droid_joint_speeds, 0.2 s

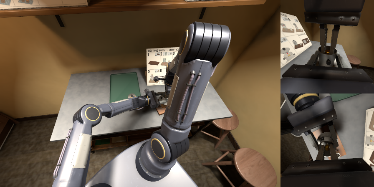R joints 8 16 -41 114 -5 40 85, 296 -460 143, -1 1 -100, 79 -62 -1, 16. L joints -34 100 30 55 69 41 41, 297 -458 125, -37 -93 -7, -93 37 1, 55. Torso joints 539. Base. Camera 32 -47 765, 49 -36 -80, -59 -80 0

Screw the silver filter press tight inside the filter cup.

[-0.09, -0.02, -0.12, 0.04, 0.07, -0.05, 0.45, 0.90, 0.00, 0.00, 0.00, 0.00, 0.00, 0.00, 0.00, 0.55, 0.000, 0.000, 0.000, 0.00]
